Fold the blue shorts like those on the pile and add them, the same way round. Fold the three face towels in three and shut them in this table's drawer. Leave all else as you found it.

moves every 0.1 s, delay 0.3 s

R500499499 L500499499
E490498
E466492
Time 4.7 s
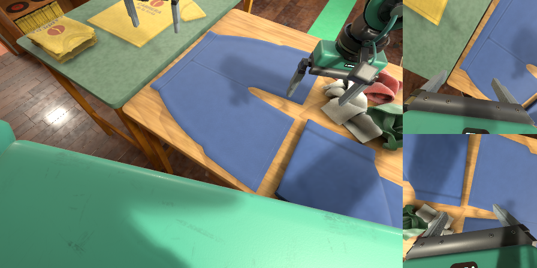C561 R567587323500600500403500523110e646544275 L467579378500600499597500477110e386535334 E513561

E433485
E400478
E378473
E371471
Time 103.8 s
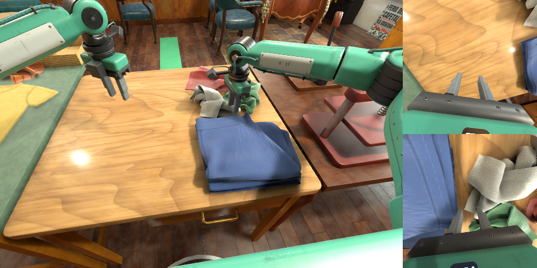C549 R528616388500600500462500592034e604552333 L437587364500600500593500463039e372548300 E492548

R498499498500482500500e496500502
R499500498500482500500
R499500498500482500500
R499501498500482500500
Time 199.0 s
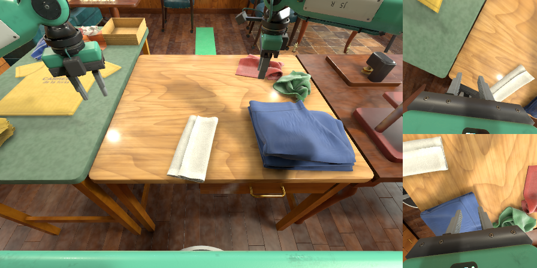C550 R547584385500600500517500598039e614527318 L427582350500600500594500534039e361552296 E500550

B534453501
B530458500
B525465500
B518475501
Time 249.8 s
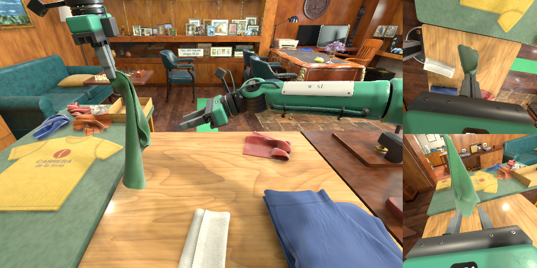C532 R484566370409541506508503600040e610530313 L444533366509599503499497600003e388498288 E500532

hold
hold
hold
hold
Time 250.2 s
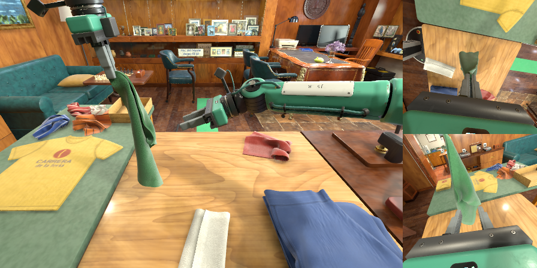C532 R484566370409541506508503600040e610530313 L444533366509599503499497600003e388498288 E500532

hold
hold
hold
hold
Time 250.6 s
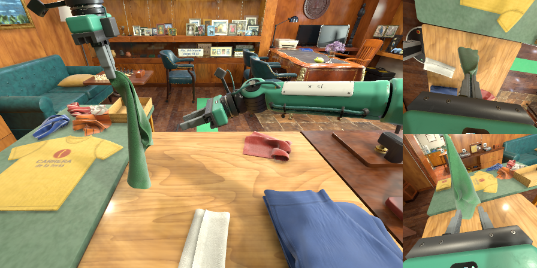C532 R484566370409541506508503600040e610530313 L444533366509599503499497600003e388498288 E500532

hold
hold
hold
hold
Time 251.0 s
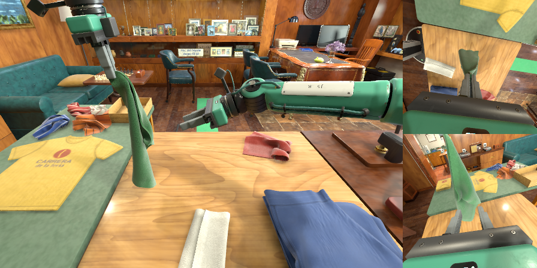C532 R484566370409541506508503600040e610530313 L444533366509599503499497600003e388498288 E500532

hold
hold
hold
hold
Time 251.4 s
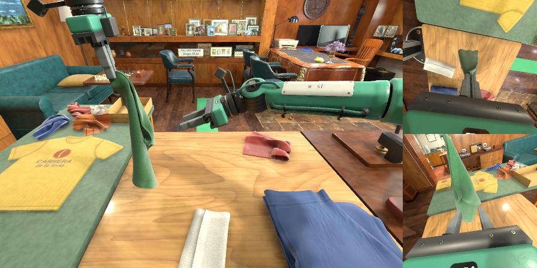C532 R484566370409541506508503600040e610530313 L444533366509599503499497600003e388498288 E500532

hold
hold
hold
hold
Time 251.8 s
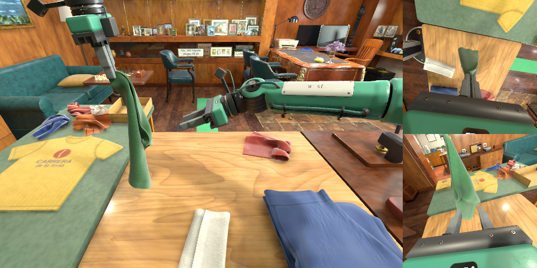C532 R484566370409541506508503600040e610530313 L444533366509599503499497600003e388498288 E500532

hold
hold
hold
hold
